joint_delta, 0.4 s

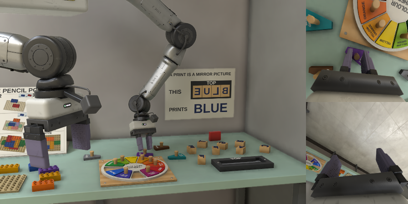R joints 50 21 -72 74 -125 78 22, 550 -104 233, 2 6 -100, 45 -89 -5, 94. L joints 13 58 -118 93 -49 -47 -50, 51 382 39, 38 -9 -92, -22 -97 0, 26. Torso joints 601. Base. Camera 1134 -282 413, -83 54 -15, 54 84 -1

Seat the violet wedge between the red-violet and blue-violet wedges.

L497493502489499503504500 B500500500
